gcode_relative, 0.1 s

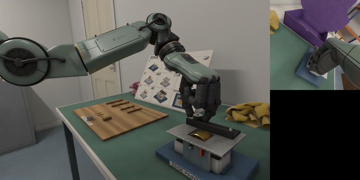R 685 -407 100, -2 1 -100, -15 -99 0, 12, tips 21 35 148, 21 79 150, 8 54 84, -14 50 74. Camera 310 -566 251, 68 70 -20, 71 -70 -7

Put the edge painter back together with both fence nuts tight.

G91 G1 X-0.1 Y-0.1 Z0.0 A0.0 B0.0 C0.0 S10.4
M100 (thumb) -6.5 2.9 0.1
M100 (index) 6.1 -2.7 -0.1
